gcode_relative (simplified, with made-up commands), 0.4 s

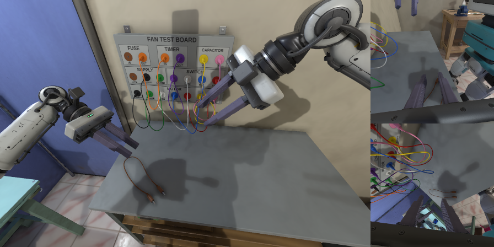R 460 -57 285, 19 59 -79, -85 -29 -43, 48. L 434 174 162, -28 -79 -54, -96 23 16, 32. Base. Head 0 40. Camera 155 0 503, 77 0 -64, 0 -100 0

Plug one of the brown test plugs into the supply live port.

T1 G91 G1 X-39.7 Y-21.9 Z-62.0 A5.6 B20.2 C-6.6 S48.5
T2 G91 G1 X-39.9 Y-13.4 Z-65.4 A5.2 B-8.7 C-22.3 S32.0
